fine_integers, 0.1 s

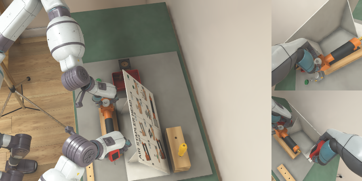R 731 -127 271, 0 1 -100, 84 54 1, 35, tips 21 29 153, 29 84 155, 6 85 154. L 674 143 158, -6 9 -99, -97 -22 4, 16, tips 22 -34 153, 23 -84 154, 9 -56 78. Base. Camera 816 -545 1465, -1 50 -87, 100 4 2
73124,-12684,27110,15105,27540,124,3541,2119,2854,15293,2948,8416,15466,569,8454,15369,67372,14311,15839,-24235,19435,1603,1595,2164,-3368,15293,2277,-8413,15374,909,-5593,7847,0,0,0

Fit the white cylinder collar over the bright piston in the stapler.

73149,-12673,27202,15104,27538,117,2024,2386,6654,14009,2852,6117,14741,667,6980,14789,67371,14369,15570,-24254,19437,1619,2975,2161,-2249,15293,2125,-9469,15427,909,-5442,8451,7,3,0
